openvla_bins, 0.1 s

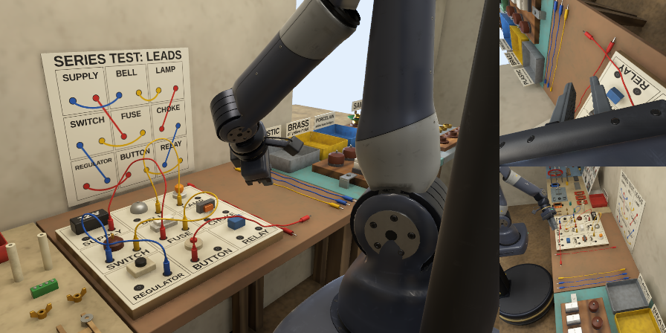R 36 16 802, 27 43 86, 6 88 -46, 24. Base. Camera 467, 0 -94 -34

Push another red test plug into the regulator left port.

137 135 142 110 122 96 55 128 128 128
